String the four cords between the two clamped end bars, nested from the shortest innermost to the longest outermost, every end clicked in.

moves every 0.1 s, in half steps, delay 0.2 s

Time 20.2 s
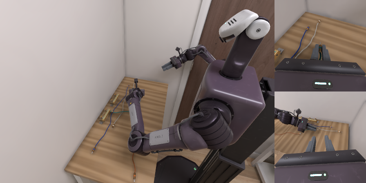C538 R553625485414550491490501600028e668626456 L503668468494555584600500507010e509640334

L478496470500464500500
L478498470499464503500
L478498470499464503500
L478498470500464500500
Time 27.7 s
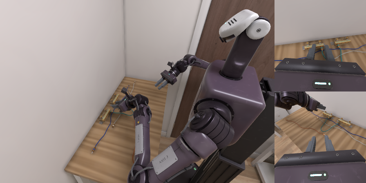C538 R537637435428552455447500585028e659616471 L469649406429554545553499585028e518644292

R483512444500486500500 L498478445501512502500e575534484
R486512454500488500500e457478532 L499482447500510500500e569534501
R487510460500490500500e459534510 L499484453500510500500e560532517
R489510459500490500500e454564498 L501486457500508500500e539522517
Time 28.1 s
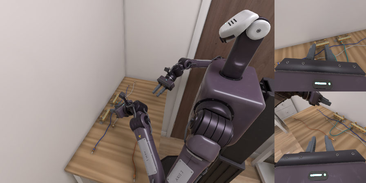C538 R533641422434553447437500578028e650607481 L469645394433553553562499579028e535651288

R490510457500488500500 L501486459500508500500e513506501
R485512450502486499500 L500482451501510502500e498492484
R476516428502482499500 L500476427501516502500
R472520406502476499500 L501470408500520500500
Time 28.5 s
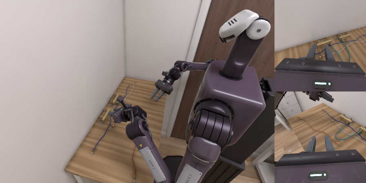C538 R530643413439553441431501572028e639621480 L469641384437552558567499574028e541653287

R470522396502474499500 L501466397500522500500e508452422
R470524396502474499500 L503464396500524500500e521436404
R471524398502472499500 L504462400500524500500e529428407
R472522399500472500500 L503462402501522502500e534432422
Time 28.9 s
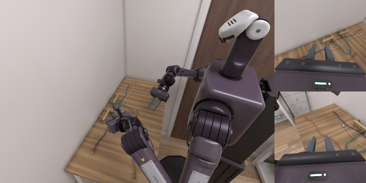C538 R523648392450554432419500559028e615637473 L469635364446551566577500563028e544644270

R473524403500474500500e402518458 L503462407503522501500e536436437
R473524403502476499500 L502464416503522501500e530440450
R471522404503476501500 L501472435501516502500e520450462
R471522404500474500500 L501480459501510502500e510464477
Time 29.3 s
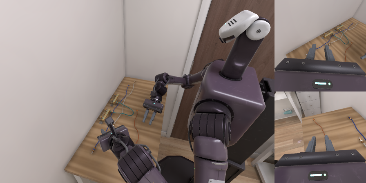C538 R517654370466554423409500541028e593642463 L469628343458551575587499550028e552630256

R472524406500474500500 L502488482501506502500e502482489
R472522406502474499500
R472522406502476499500
R473526408501478502500
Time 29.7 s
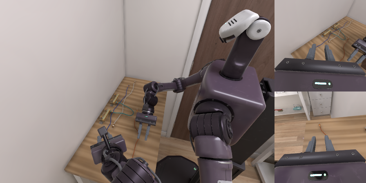C538 R510660348482555419402500521028e574641448 L469625335463550578590499543028e554625253

R476538417501480502500
R483544434500486500500
R492544458500494500500 L503498501
R500536483
